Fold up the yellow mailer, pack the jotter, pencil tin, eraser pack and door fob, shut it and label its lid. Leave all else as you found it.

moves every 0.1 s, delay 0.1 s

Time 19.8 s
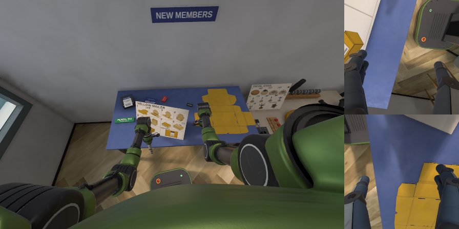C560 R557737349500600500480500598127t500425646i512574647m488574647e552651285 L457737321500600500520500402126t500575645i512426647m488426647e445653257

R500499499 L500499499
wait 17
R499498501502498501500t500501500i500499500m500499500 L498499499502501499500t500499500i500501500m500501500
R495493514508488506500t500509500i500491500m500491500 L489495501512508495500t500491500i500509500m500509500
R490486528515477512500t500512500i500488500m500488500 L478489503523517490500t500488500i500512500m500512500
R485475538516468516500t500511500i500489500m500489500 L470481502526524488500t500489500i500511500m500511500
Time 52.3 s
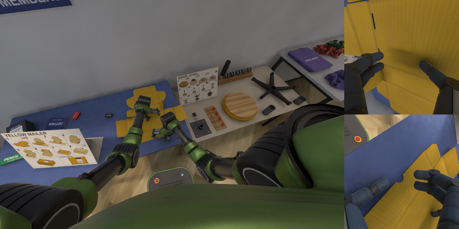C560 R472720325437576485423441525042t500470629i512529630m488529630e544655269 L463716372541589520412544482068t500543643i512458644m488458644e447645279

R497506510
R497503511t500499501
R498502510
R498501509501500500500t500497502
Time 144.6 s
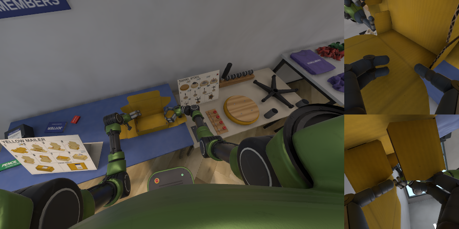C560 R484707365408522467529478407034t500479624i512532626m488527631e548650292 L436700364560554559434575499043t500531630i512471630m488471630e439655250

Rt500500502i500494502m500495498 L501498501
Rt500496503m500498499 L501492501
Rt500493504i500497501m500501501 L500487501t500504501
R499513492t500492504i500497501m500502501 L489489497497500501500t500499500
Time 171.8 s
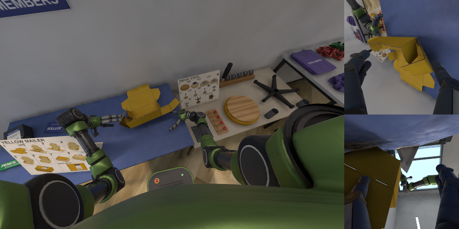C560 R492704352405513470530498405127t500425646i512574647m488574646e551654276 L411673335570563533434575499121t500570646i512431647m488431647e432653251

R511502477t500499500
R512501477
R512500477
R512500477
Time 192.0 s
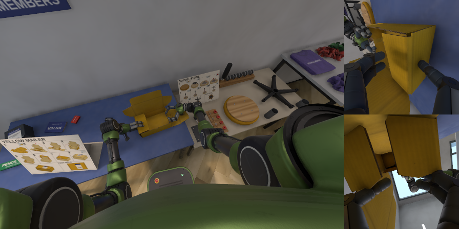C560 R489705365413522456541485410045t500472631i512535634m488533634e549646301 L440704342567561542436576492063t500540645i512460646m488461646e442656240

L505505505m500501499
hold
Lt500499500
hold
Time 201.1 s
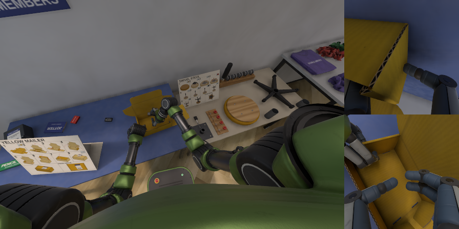C560 R461696357439571534495453588013t500485629i512514630m488514630e539652279 L439720343510585551406526476006t500510628i512487632m488488631e443655234

R478502499525459501500
R477502499525459501500
R475502499524459499500
R474501498524459498500
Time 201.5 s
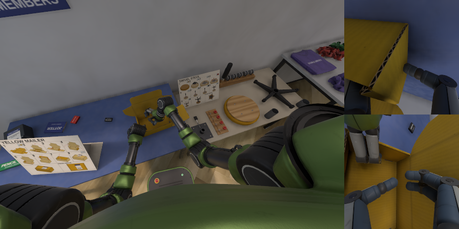C560 R453697357424562519457430557013t500485629i512514630m488514630e535650283 L439720343510585551406526476006t500510628i512487632m488488631e443655234

R470500497524459495500
R468500497524459493500
R464498497523459491500
R461497497522460488500
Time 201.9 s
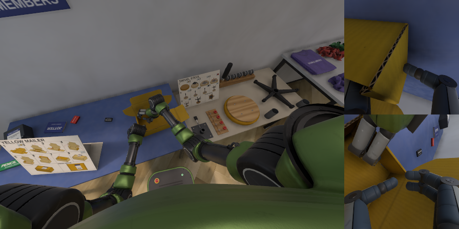C560 R441697355424565498435425506013t500485629i512514630m488514630e526646290 L439720343510585551406526476006t500510628i512487632m488488631e443655233

R464496497519466488500
R471497497516474489500
R483497498510485493500
R492498498505493496500
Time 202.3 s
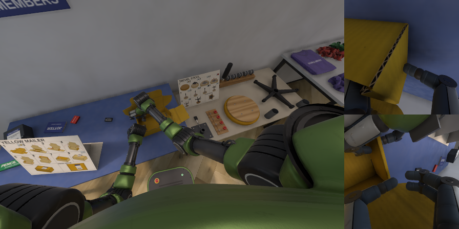C560 R430697354437576487430436467013t500485629i512514630m488514630e515640295 L440720343511585551406526476006t500510628i512487632m488488631e444655233

hold
R501499499
hold
hold
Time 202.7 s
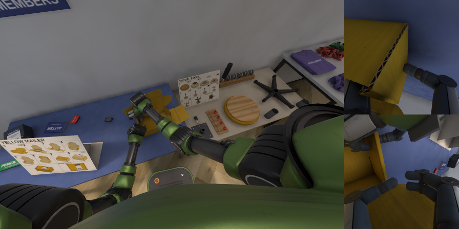C560 R430697354438577487430438465013t500485629i512514630m488514630e514639295 L439720343510585551406526476006t500510628i512487632m488488631e443655233

hold
hold
R502499498
hold
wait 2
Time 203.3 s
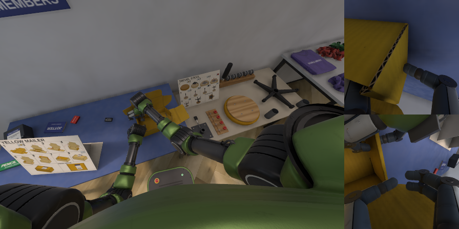C560 R430697354438577487430438465013t500485629i512514630m488514630e514639295 L439720343510585551406526476006t500510628i512487632m488488631e443655233

R499508498 Lt500497498m500503499
R497516497
R498519496 L501500499
R499515497 L501501499
R501512498 L501503499
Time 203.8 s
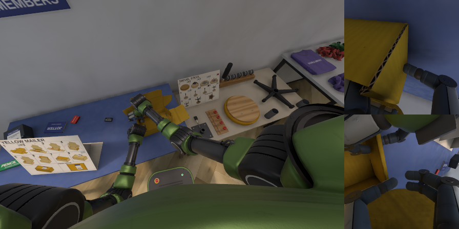C560 R429702354438577487430438465013t500485629i512514630m488514630e513639295 L439720343511585551406526476006t500510628i512487632m488488631e443655233

R501512498 L501503499
R501514498t500497502 L501504499
R501516498t500494504 L501505500
R501518497t500491506 Lm500503498
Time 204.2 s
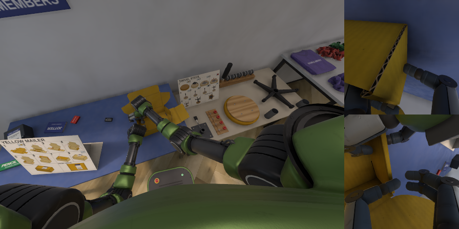C560 R429704354438577488430438465006t500492624i512514630m488514630e512638296 L439721344510585551406526476005t500510627i512487632m488488631e443655234

R501519497t500487509 Lt500497499i500502499
Rt500484511 Lm500504498
R501515496t500481512 Lt500496498i500503498
Rt500478514
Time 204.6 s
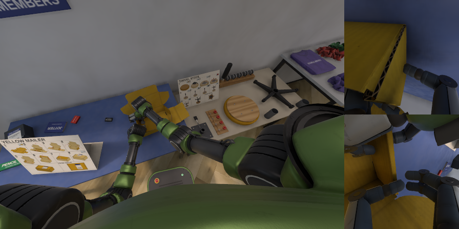C560 R428706355438578488430438465001t500496620i512514630m488514630e512638297 L439721344510585551406526476005t500510626i512488632m488489630e443656235

Rt500475515 Li500503499m500504498
Rt500472516 Lm500505498
Rt500470516 Lt500495498i500504499
Rt500468516 Li500504498
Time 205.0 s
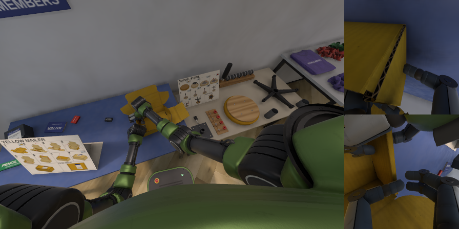C560 R428706355438578488429439464003t500495621i512514630m488514630e512638297 L439721344510585551406526476005t500510626i512488632m488489630e443656235

R502514497t500467516
R503504498t500467515
R505492500t500467515 Lt500496499
R506482502t500469513 Li500503498m500505497
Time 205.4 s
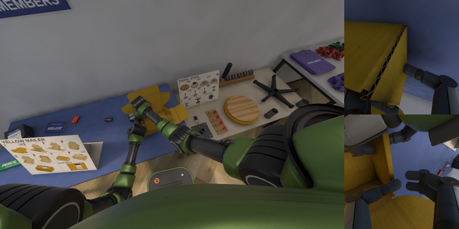C560 R429704355439578488429439465011t500487626i512514630m488514630e512639296 L439721345510585551406526476004t500509626i512488632m488488631e443656236

R508477504
R508482503t500481505 Lt500498500
R505489501t500501500
Rt500519494
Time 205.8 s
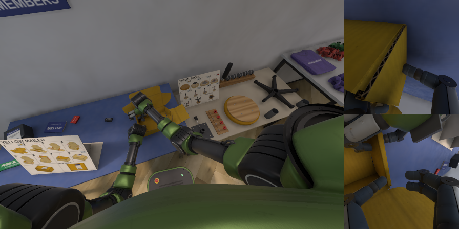C560 R431697355438578487429438465037t500460637i512514630m488514630e514639295 L439721343511585551406526476004t500509626i512487631m488488631e443655234

Rt500522493 Lt500497500i500504498m500506497
Rt500516494
hold
hold
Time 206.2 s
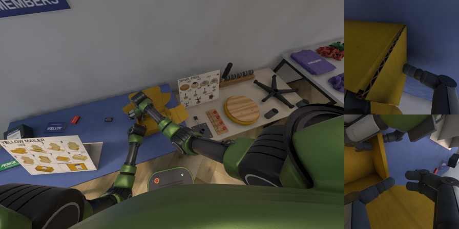C560 R431696355438577487430438465015t500482630i512514630m488514630e515640295 L439721344511585551406526476004t500509626i512487632m488488631e443655234

Lt500499500i500502499m500503498
Lt500500499i500501500m500501500
Lt500502500i500499500m500499500
Lt500503501i500497500m500497500
Lt500504501i500496500m500496500
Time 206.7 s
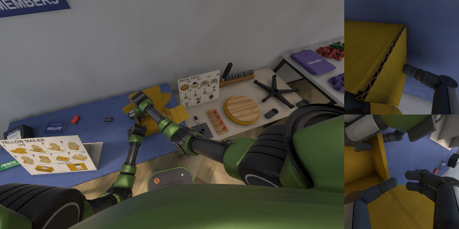C560 R431696355438577487430438465014t500484630i512514630m488514630e515640295 L439721343511585551406526476007t500510626i512486632m488486631e443655234

Lt500509501i500491499m500492499
Lt500511502i500491499m500492500
Lt500509502i500494499m500494500
Lt500505502i500498499
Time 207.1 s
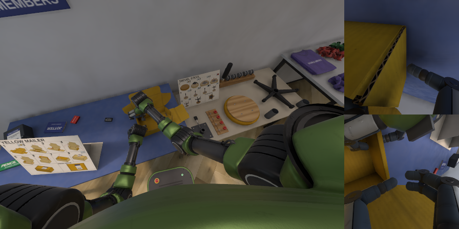C560 R431696355438577487430438465014t500484630i512514630m488514630e515640295 L439722343511585551406526476024t500520627i512478631m488479631e443655234

Lm500499500
Lt500501501
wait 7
L501498497
L502498496
hold
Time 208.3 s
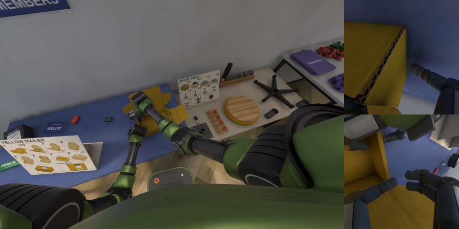C560 R431696355438577487430438465014t500484630i512514630m488514630e515640295 L440721343511585551406526476029t500523629i512477630m488477631e443655233

hold
hold
R512497503501500500500t500498500i500502500m500502500 Lt500502500i500499500m500499500
R522494506502500500500t500496500i500505500m500505500 Lt500511501i500490501m500490501
R531492509503500500500 Lt500519512i500482512m500482512
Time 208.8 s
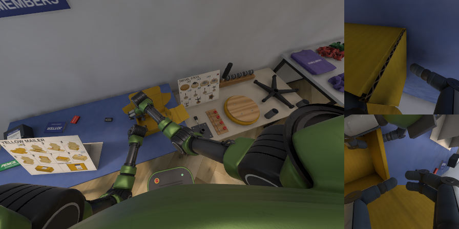C560 R433696356438577488430438465015t500483630i512515630m488515630e517641294 L440721342511585551406526476031t500524629i512477630m488477631e443655233

R532491509503500499500t500497500i500504500m500504500 Lt500517514i500487512m500487512
R532490510504500499500t500497500i500503500m500503500 Lm500493508
R534492510t500496500i500504500m500504500 L500499499t500509506i500495505m500495504
R546499515500500498500t500490500i500509500m500510500 L500486500t500510504m500496502
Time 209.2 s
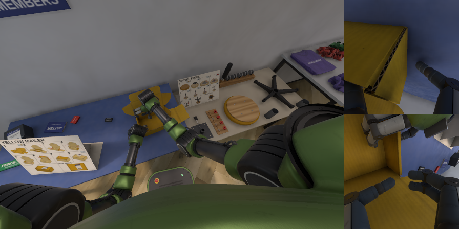C560 R443693359439578490429440463023t500480630i512520630m488520630e521643293 L439720343510585551406525476058t500536641i512461642m488461642e443655233

R559506519497501497500 L500470500t500511503
R569510522495501496500i500506500m500506500 L500454500t500506501
R573510521494501496500 L501450500500500499500t500500499
R574510521494501496500 L505459504496501495500t500497498
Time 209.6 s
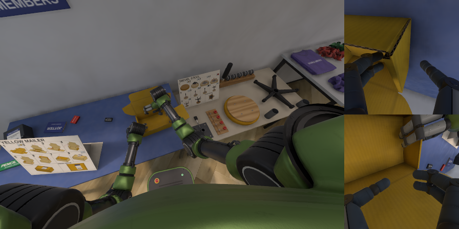C560 R463694365441580489427441465041t500470630i512528630m488528631e530646292 L440711342510585551406526476072t500546645i512457645m488458644e443655232

R573512520494501497500 L508471510492502489500
R572514521495501497500 L510479515488502485500
R572515521495501498500 L511482517487503484500
R572516521495500499500 L511483516487503484500
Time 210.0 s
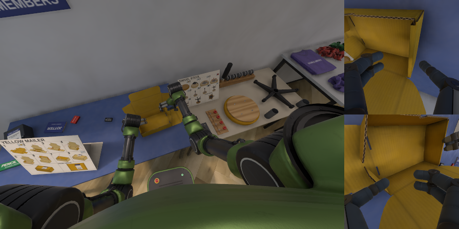C560 R492699374444581483425441470043t500470630i512529630m488529631e539646297 L442699346523588542410535474069t500543643i512457645m488458644e443655244

R572519519495499501500 L510483514488503485500
R570524517494498503500 L507488509492502490500
R567529513494498506500
R552531508495499508500
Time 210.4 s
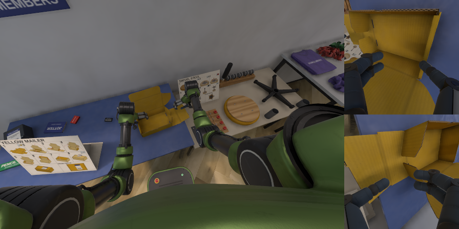C560 R518707381442578476426437474043t500470630i512529630m488529631e547642305 L446694350538588529416546472069t500543643i512457645m488458644e443654254

R536529502496500509500 L500499498
R518520499498500506500
hold
hold
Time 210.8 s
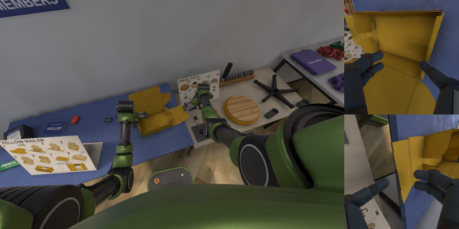C560 R529716382435571472433429477043t500470630i512529630m488529631e552639310 L446693350538588529416546472069t500543643i512457645m488458644e442654254

hold
hold
hold
R499499499
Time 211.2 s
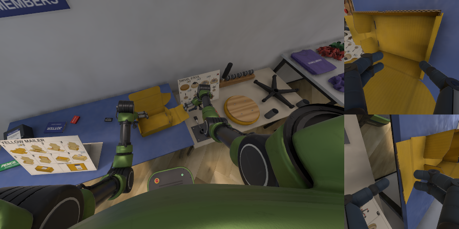C560 R529717382435571472433429477043t500470630i512529630m488529631e552639311 L446693350538588529416546472069t500543643i512457645m488458644e442654254

L499500499
hold
R499499499
hold
L500499499
hold
R489490500502500500500
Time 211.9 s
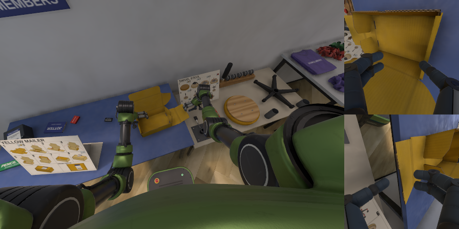C560 R529717382435571472433429477043t500470630i512529630m488529631e552639311 L446693350538588529416546472069t500543643i512457645m488458644e442654254

R469475501506499499500
R449468500509500500500
R435473496510500503500
R429486491509501507500
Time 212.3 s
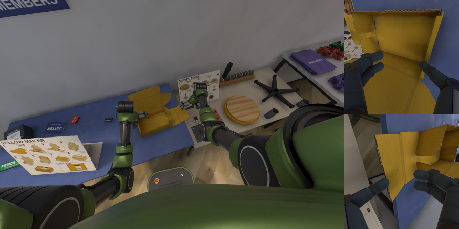C560 R517709383436573477433432471043t500470630i512529630m488529631e547643304 L446693350538588529416546472069t500543643i512457645m488458644e442654254

R427500489509500509500
R439506487508500508500
R459505484
R476501482
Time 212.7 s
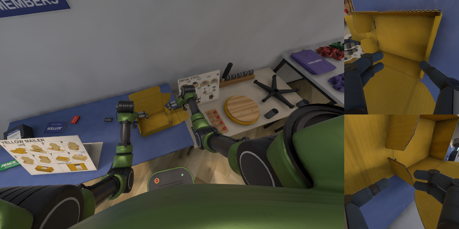C560 R493708379429569485439430464043t500470630i512529630m488529631e542646297 L446693350538588529416546472069t500543643i512457645m488458644e443654254

R483498481
R483498483
R482499485
R480499489
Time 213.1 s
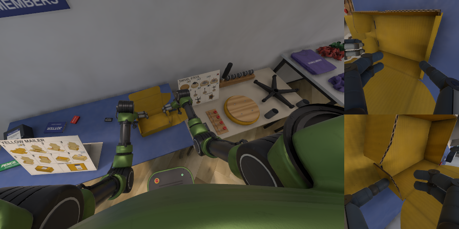C560 R486708373429569486439429463043t500470630i512529630m488529631e540648292 L446693350538588529416546472069t500543643i512457645m488458644e442654254

R478499492
R487499497
R504499502
R520500506
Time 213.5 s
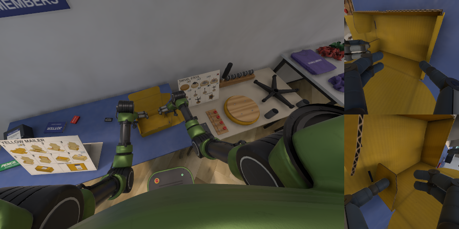C560 R480708371429569486440429463043t500469630i512529630m488529631e539648292 L446693350538588529416546472069t500543643i512457645m488458644e443654254

R528500508
R537496510499501499500
R550489513496502496500
R561488516494502493500
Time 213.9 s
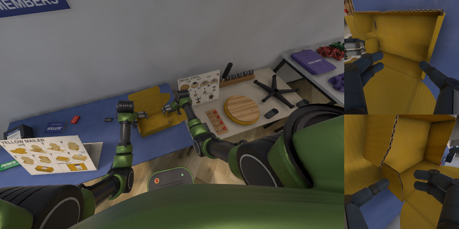C560 R491708375429569485439429464043t500469630i512529630m488529631e543648293 L446693350538588529416546472069t500543643i512457645m488458644e442654254

R567494517493501492500
R568506516493500492500
R568516514492499494500
R558523509492498497500
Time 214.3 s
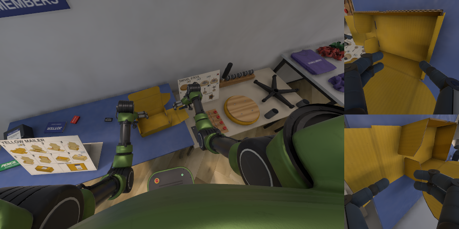C560 R512706380434573481433432470043t500469630i512529630m488529631e547645300 L446693350538588529416546472069t500543643i512457645m488458644e442654254

R541527503492499501500
R522523498494499502500
R509513497497500501500
hold
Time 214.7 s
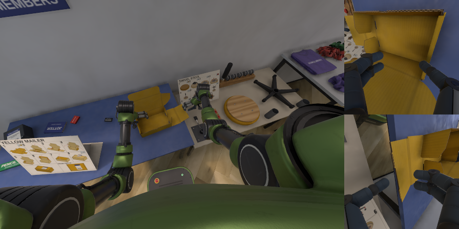C560 R528715382435571473433429476043t500469630i512529630m488529631e552640309 L446693350538588529416546472069t500543643i512457645m488458644e442654254

hold
hold
R495503497 L497507498
R491508496 L495513497
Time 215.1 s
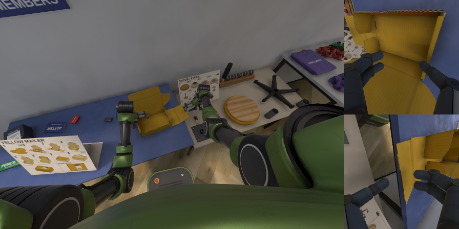C560 R529716382435571472433429477043t500469630i512529630m488529631e552640310 L446693350538588529416546472069t500543643i512457645m488458644e442654254

R488510494 L496514496
R486508494 L498509497
R479503491 L500506497499500500500
R474497489500500501500 L501506497t500502501
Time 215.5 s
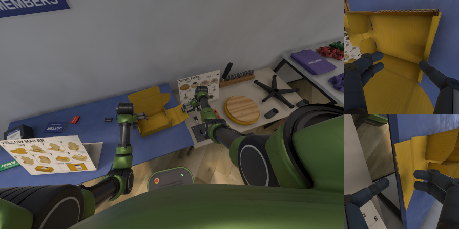C560 R525720380435571472433429477043t500469630i512529630m488529631e550640309 L444697350538588529416546472067t500541642i512457645m488458644e442654253

R477484489501500503500 Lt500504501
R485473490502500505500
R489465491502500507500 L502505497t500506502
R489464491501500508500 Lt500507502
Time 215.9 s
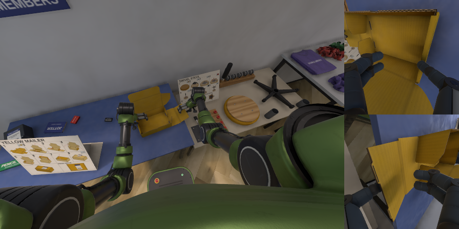C560 R517714377432569474436428476043t500469630i512529630m488529631e549644302 L444698350537588529415545472065t500539642i512457645m488458644e442654253

R486465491501500508500 Lt500508502
R484467490500500509500 Lt500509501
R481468490499499511500t500501499 L502506498t500509501
R479470488498499512500t500502499
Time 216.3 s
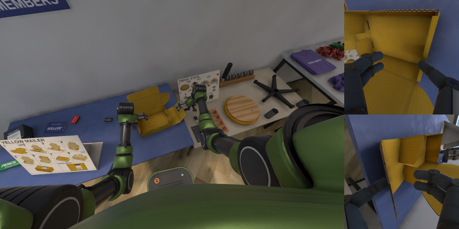C560 R513703374427563475442423475044t500469630i512529630m488529631e549646298 L444697350536589529415544472067t500541643i512457645m488458644e442654254

R476473487498499513500 Lt500508501
R474477486497499514500 L503507498500500497500
R471480485496499514500t500502500
R469483485495499514500
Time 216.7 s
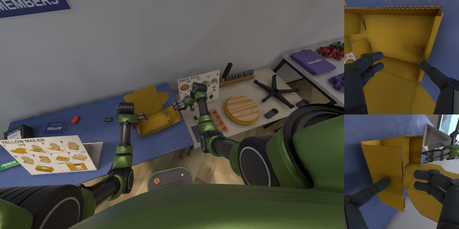C560 R503692370417549472457413476043t500469629i512529630m488529631e548648295 L444697350536589528415544471071t500545643i512457645m488458644e442654254

R467488484494499514500t500502500 Lt500504501
R466494483494499515500 Lt500506501
R466500483494499516500t500499500 L501507498
R469504485494499515500i500501500m500501500
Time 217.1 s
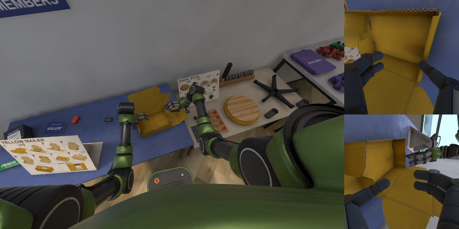C560 R491688364411531468473405482041t500471629i512529630m488529631e547649293 L444697350537589528415544472067t500542643i512457645m488458644e442654254

R485506492495499513500 Lt500509501
R502507500496499510500t500498500
R514508505497500508500i500501500m500501500 Lt500510501
R517508506498500506500i500502500m500501500
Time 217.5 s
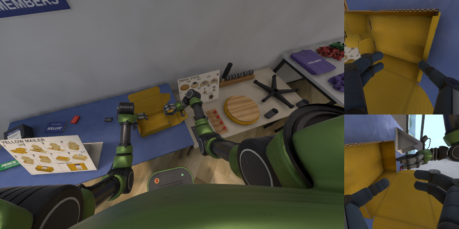C560 R487689361407515465488401488044t500469629i512530630m488530631e547648295 L444697350537589528415544472067t500541643i512457645m488458644e442654254

R516510505499500505500m500501500 Lt500511501
R514512504501500503500t500499500m500502500
R511515503502500502500 Lt500511501
R508516501504500500500
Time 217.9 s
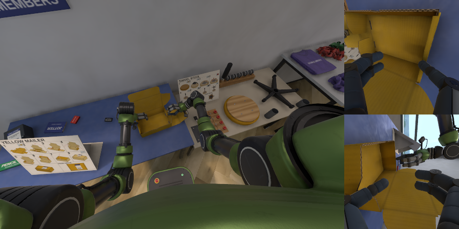C560 R492693363407509465495401489046t500468629i512531630m488531631e549646298 L444697350537589528415544471067t500542643i512457645m488458644e442654254

R504518499505500498500 Lt500512501
R500519497507501495500
R496518497506501493500
R494518496505502491500t500500501i500499500m500499500 Lt500512500
